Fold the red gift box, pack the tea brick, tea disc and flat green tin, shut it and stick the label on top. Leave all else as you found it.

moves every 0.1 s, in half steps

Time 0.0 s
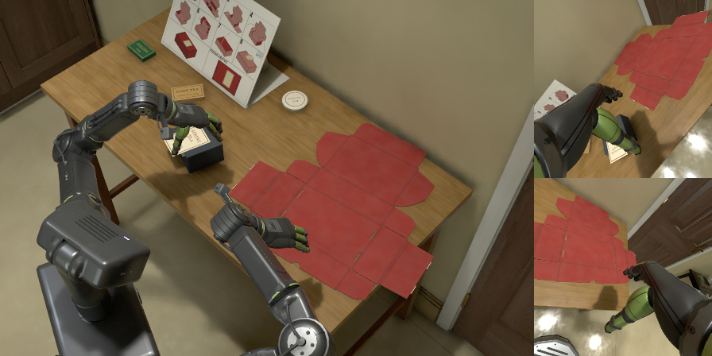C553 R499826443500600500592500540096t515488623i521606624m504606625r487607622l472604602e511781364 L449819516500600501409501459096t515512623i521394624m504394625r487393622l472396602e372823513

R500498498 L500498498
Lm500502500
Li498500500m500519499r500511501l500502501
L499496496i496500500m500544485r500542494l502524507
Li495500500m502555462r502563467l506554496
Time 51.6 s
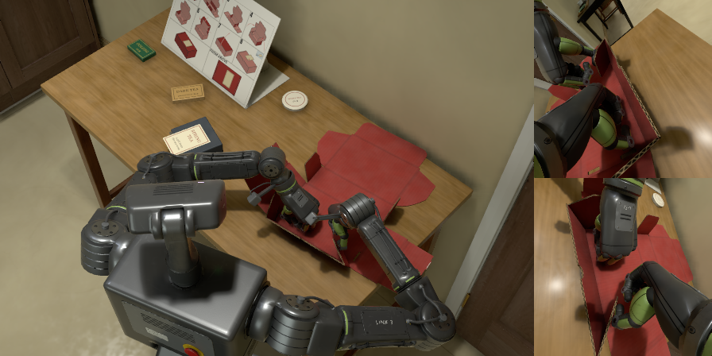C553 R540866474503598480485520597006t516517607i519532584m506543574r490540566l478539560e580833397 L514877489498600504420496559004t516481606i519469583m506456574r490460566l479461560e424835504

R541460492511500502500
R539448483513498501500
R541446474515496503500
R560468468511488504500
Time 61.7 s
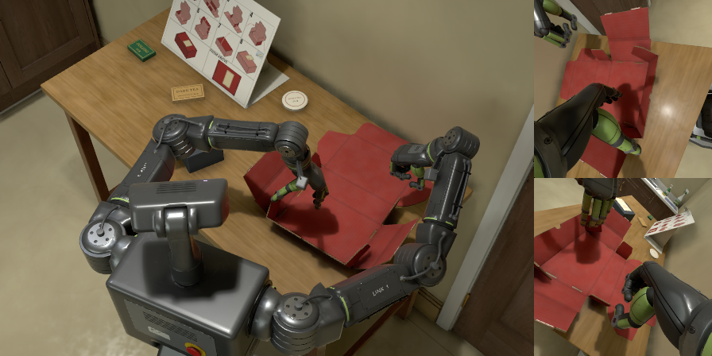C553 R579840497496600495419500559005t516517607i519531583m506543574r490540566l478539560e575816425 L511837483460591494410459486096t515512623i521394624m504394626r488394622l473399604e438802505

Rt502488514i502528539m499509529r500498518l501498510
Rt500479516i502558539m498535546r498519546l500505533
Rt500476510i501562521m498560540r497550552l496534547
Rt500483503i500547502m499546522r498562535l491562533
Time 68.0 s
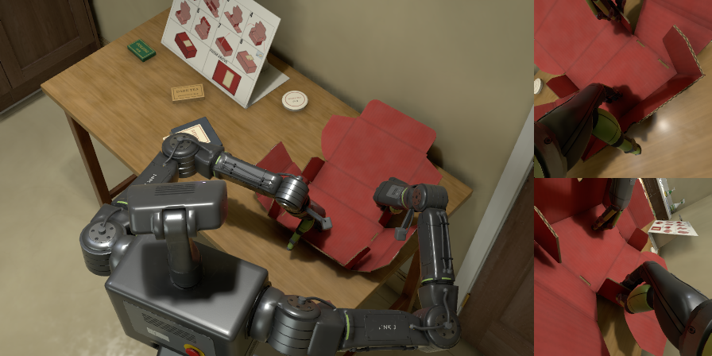C553 R573860490521594527420501560000t516541623i521553626m504553625r487544620l472550610e581831394 L517868477479595479433470432096t515512623i521394624m505394623r488393621l472395602e441816503

R472498476522498487500 Lm500477496
R471502474520498487500
R471506474520498487500 Lm499478497
R469510474520498487500
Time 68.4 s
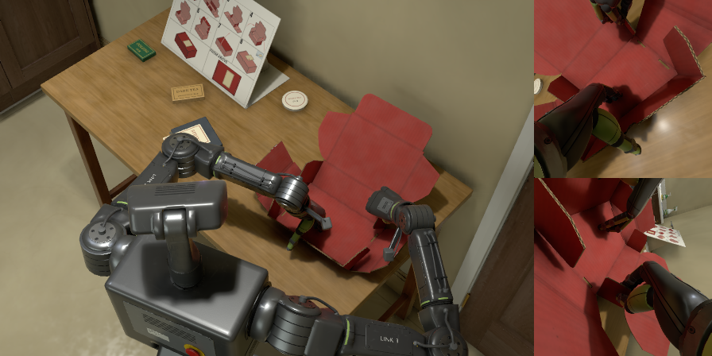C553 R570859486533584544420500560000t516542623i521553626m504553625r488544620l472550610e582830380 L517868477479595479433470432096t515512623i521394624m505395623r488393621l472395602e441816503

R469514474518498488500 L488528503490506511500m499479497
R469520474516500488500i497471484m501488493r500503502 L485528508488520511500m499479497
R472524476516500490500 L482528510489528513500m498480497e487506505
R472530476516498490500 L480528511489532513500
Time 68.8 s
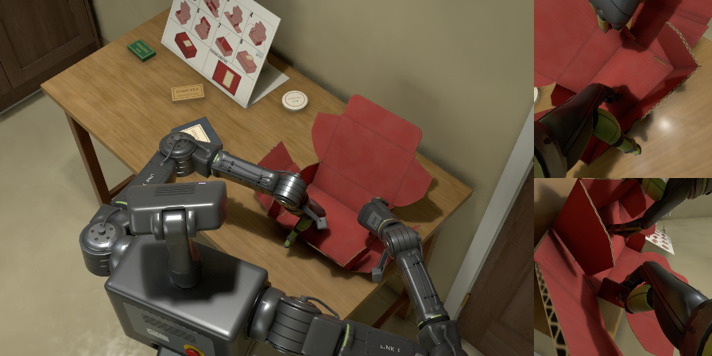C553 R567860482543570557420500560000t516541623i521553626m504553624r488543619l472550610e581825370 L516867478476595481426469441096t515512623i521394624m505395624r488393621l472395602e439815504

R475530479509498494500 L482528512489532513500m498481498
Ri497474486m501490494r501499500 L482528512489532515500
R489520496495500505500 L483528514491532514500m499483498
Rr500501501 L485528514491532514500m499484498
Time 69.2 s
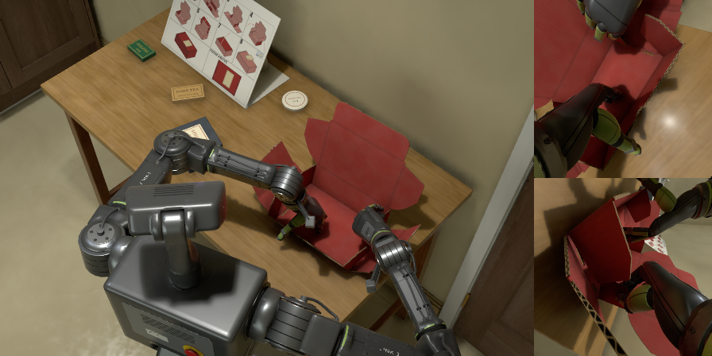C553 R564861480547563562420500559000t517542623i522553626m505552624r489541617l472550610e581824366 L514867480470595488414468461096t515512623i521394624m504393624r488393621l472395602e436815505

Rt504538476r499504502 L485528514491530516500
L485528514491530516500m499485499
R496516499 L485528516491532516500
Rr499505504 L485528516493532516500m499486499
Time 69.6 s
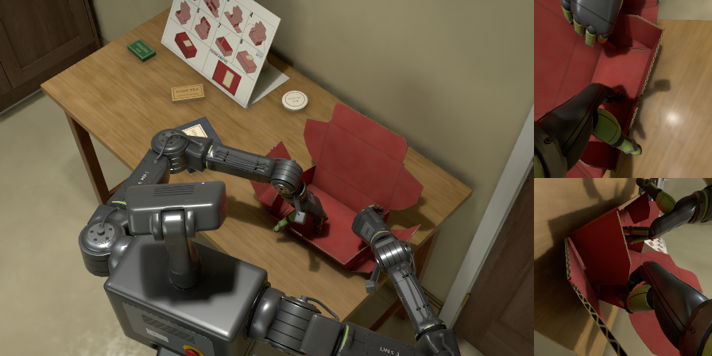C553 R564861480546563562420500560000t517542623i522553626m505553624r489540617l472550610e581824366 L513866483466594495408465482096t516513623i521394624m504393625r488393621l472395602e435815506

L487528515493532516500
L487528515496532517500t499499500
L488528511496526517500
L489528507t498499500m500487499
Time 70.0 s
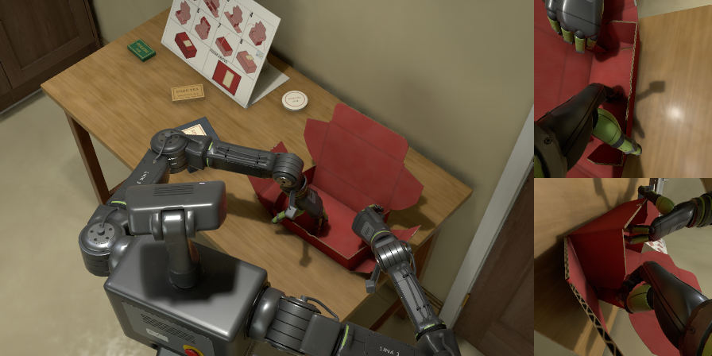C553 R564861480546563562420500560000t517542623i522553626m505553624r489540617l472550610e581824366 L512866485464593503407464502096t516512623i521394624m503393625r488393621l472395602e435815506

Lm500487499
hold
hold
Ri497473485m499489494r498512507l500506500 L488530503497502515500t498499500m501487499
Rr498516507l500508500 Lt498498500m501488499
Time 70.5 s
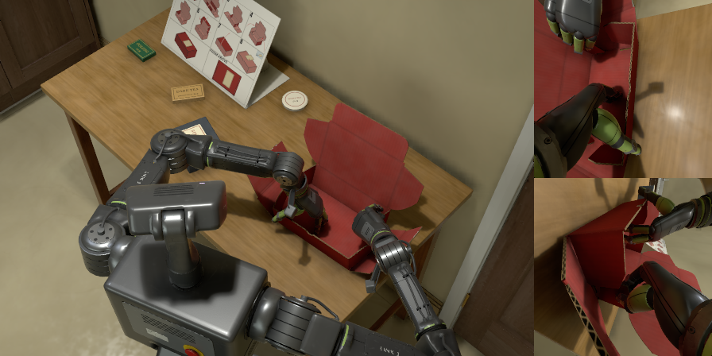C553 R564861480546563562420500560000t517542623i522553626m504553624r489540617l472551610e581823366 L512866485464593503407464503096t516512623i521394624m503393625r488393621l472395602e435815506

Rr499518508l500508500
Ri497472485r500518508l501508500 Lt498497500
Rm504488494l501510500 Lt498497500m502488498
Rr500518508l501510500
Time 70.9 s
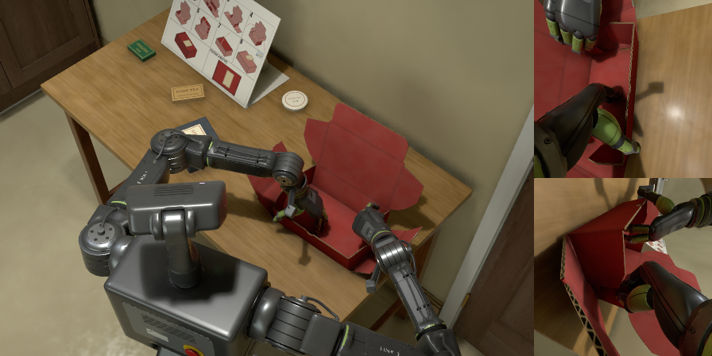C553 R565861480546563562420500560000t518543623i522555626m503553624r489542617l473562610e581823365 L512866485464593503407464503096t515509623i521394624m503393625r488393621l472395602e435815506

Rt503536477i497471484r499518508l500508500 Lt499498501
Lt498499500m502489499
Lt498499500
hold
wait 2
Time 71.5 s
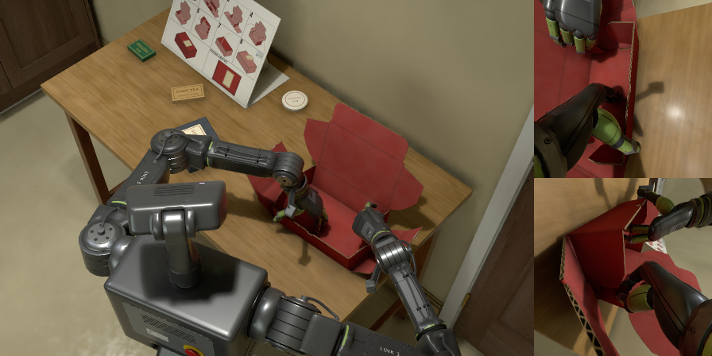C553 R565861480546563562420500560000t518543623i521554626m507554625r490542617l473570610e581823365 L512866486464593503407464503096t516508623i521394624m504393625r488393621l472395602e435815506

R491528498492498500500t501524488i498482492m499492496r498507504 Lm502490499
R491538498491498496500t501523488
R493546497491500496500r498507504 Lm502490500
R498552499491500496500r498507504 Lm502491500
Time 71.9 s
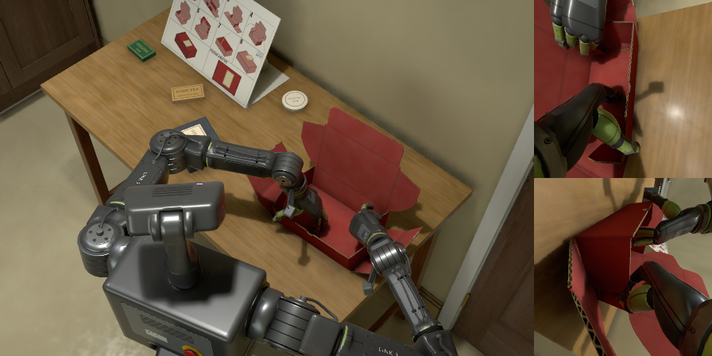C553 R563862480550559563419504559000t517542623i517554626m507553624r489540615l473570610e581825366 L512866486464593503407464503096t515508623i521394624m504391625r488393621l472395602e435815506

R500558500488500494500r499507504 Lm502492500
R504564501487502495500t501520491i502485494r499506504 Lm502493500
R509570502487502497500 Lm503495500
R513574503485502499500 L494526501t500499500m503496501
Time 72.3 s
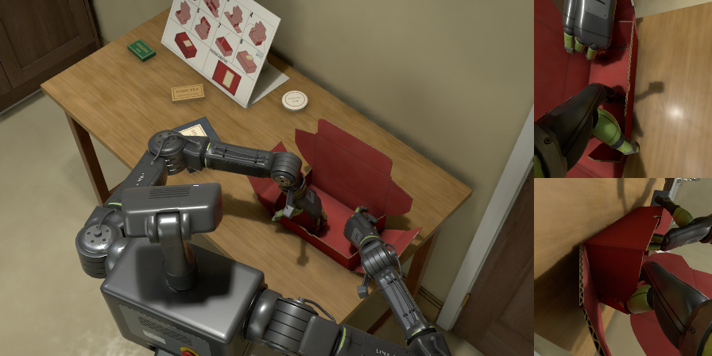C553 R561864479554555564420512558000t518541623i518553626m507552624r490537611l473570610e580829367 L511866485464593503407464502096t514508623i521394624m503389624r488393621l472395602e435815506

R517572502 L494504499t501502500m503497501
R508506506499500502500r499506504 L508504506498500500500t501504500m503499502
R508506506500500502500 L514510507500500498500m503503502
Rt500513495i501489496r499506504 Lm500500501
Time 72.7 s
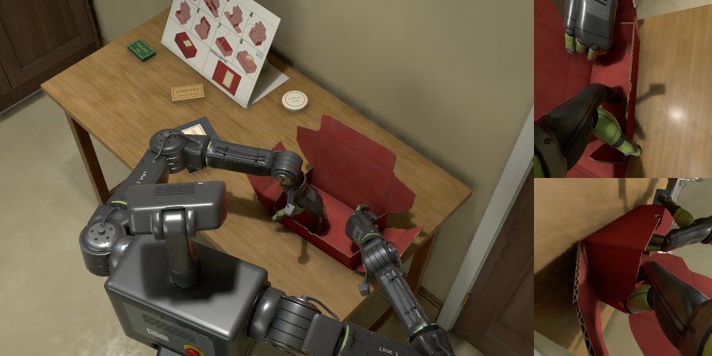C553 R562863481555554564420513558000t518541623i518554626m507552624r490539612l473570610e580829367 L513866487465594503406465502096t516514622i521394624m507393627r488393621l472395602e434816506

Rr499506504 Lm499497499
Lm499497499
R498510500 Lm499498499
Lm498499499
hold
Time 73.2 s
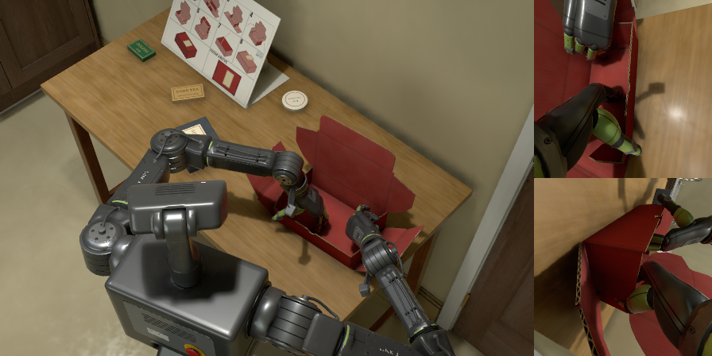C553 R562863480555554564420512558000t518541623i518554626m507552624r490539612l473570610e580829367 L513866486465593503407464502096t516513623i521394624m505392625r488393621l472395602e434815506

L496498501t499498500
R502514500494500501500 L494476499499500506500m498500500
R503516497491502504500 L491452498498502509500
R505518497489502505500 L490440494498502509500t500501500m500502500
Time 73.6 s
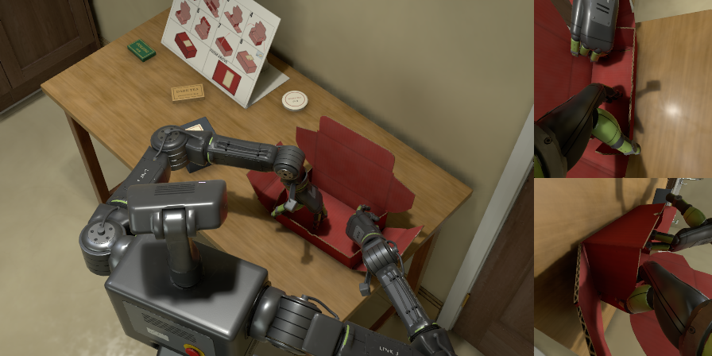C553 R562863480555556562420513559000t518541623i518553626m507552624r490539611l473570610e580828367 L511859486461592503408461503096t515511623i521394624m503392625r488393621l472395602e435812506

R508522498491502504500r499506504 L491438498497502507500
R506522499 L490430511499504502500
L485424526501506494500
Rr499506504 L474432547500512484500m500501500e449474518
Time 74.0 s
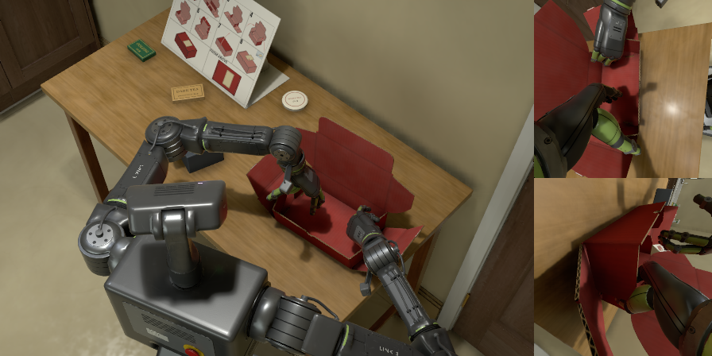C553 R563864480554557561420513559000t518540623i518553626m507552624r490540611l473570610e580828367 L508844488463593504408463507096t515512623i521394624m504393625r488393621l472395602e434805507

L462448566501518477500e421488522
L456458576502520473500
L456462576502522473500
L458460575502522473500
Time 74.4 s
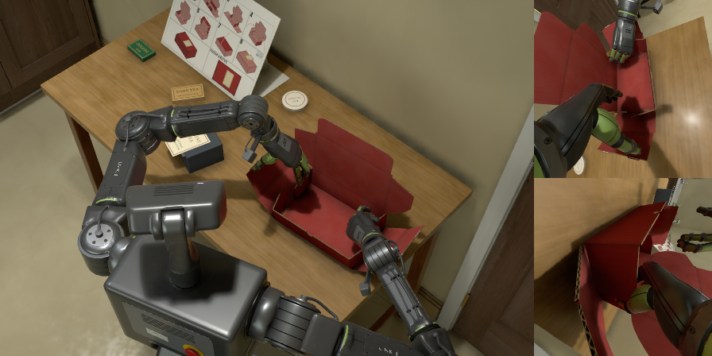C553 R563864480554558561420514559000t518540623i518553626m507552624r490540610l473570610e580828367 L500835503481598510404479520096t515512623i521394624m504394625r488393621l472395602e416805511

L458466575502520473500
L454472576502520473500
L449484573502522473500
L442500571502522473500
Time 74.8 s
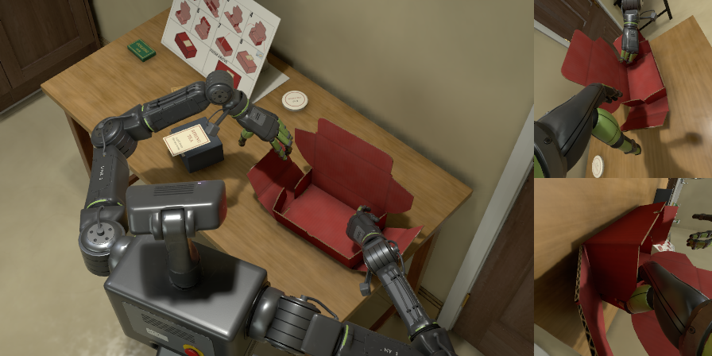C553 R563864480554558561420514559000t518540623i518553626m507552624r490540610l473570610e580828367 L489829520507599513407502537096t515512623i521394624m504394625r488393621l472395602e401810511

L438514568502520475500
L436524568502520475500e437538484
L433528567502522473500e445536482
L433528567502522473500e455534482
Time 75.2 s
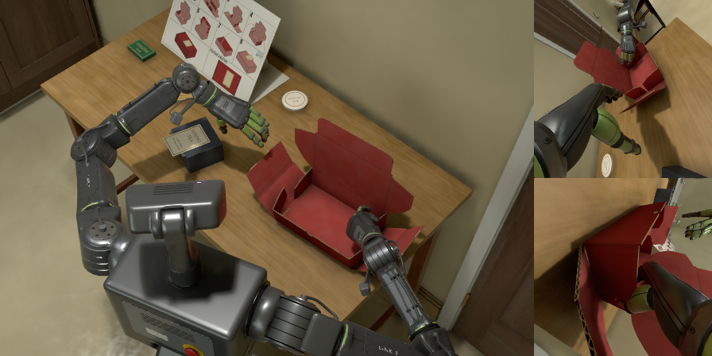C553 R563864480554558561420514559000t518540623i518553626m507552624r490540610l473570610e580827367 L475834535529595512416519551096t515512623i521394624m504394625r488393621l472395602e387818508

L440526561502518475500e470528486
L467514536501510485500
L493506512501504498500
L504500501
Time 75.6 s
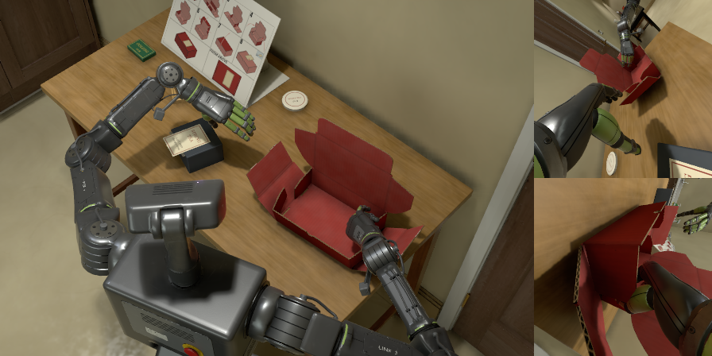C553 R562864480555558561420514559000t518540623i518553626m507552624r490540610l473570610e580828367 L469836541539592510422526557096t515512623i521394624m504394625r488393621l472395602e383822506

hold
hold
hold
L505502503
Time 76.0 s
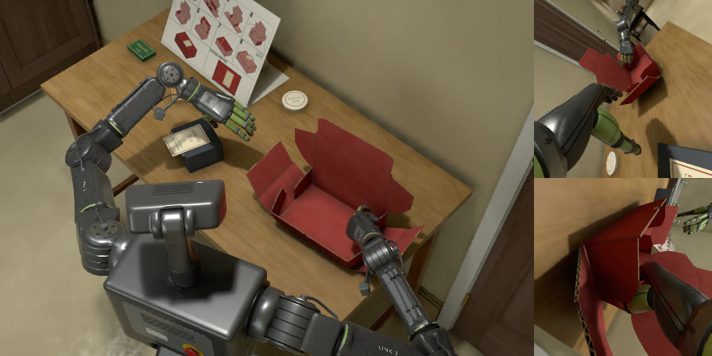C553 R563864480555558561420514559000t518540623i518553626m507552624r490540610l473570610e580828367 L469836541538592511422526557096t515512623i521394624m504394625r488393621l472395602e383822506

L507502504
hold
L504500501
hold
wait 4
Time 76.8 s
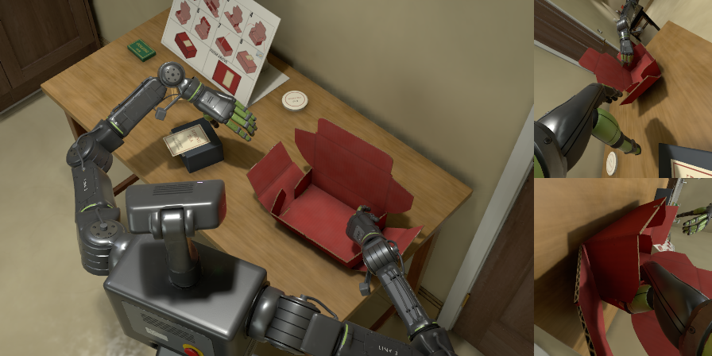C553 R563864480555558561420514559000t518540623i518553626m507552624r490540610l473570610e580828367 L469836541538592511422526557096t515512623i521394624m504394625r488393621l472395602e383822506

hold
hold
hold
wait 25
Rr497515509 L530490477496488511500
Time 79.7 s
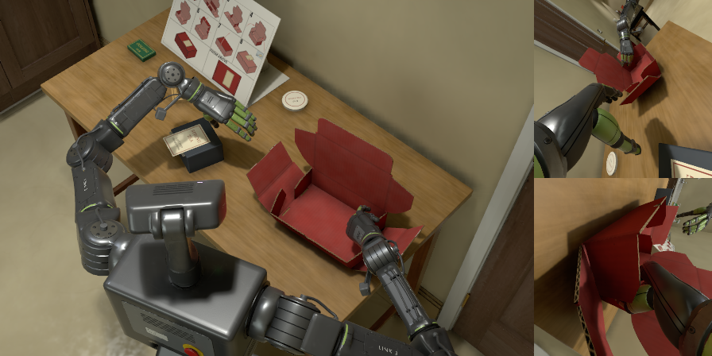C553 R563864480555558561420514559000t518540623i518553626m507552624r490540610l473570610e580828367 L470836541537592511421525556096t515512623i521394624m504394625r488393621l472395602e383822506

L557480452495478522500
L567476443495474524500
Rr497516509 L565478444495472524500
Rr498516509 L563478444493472524500
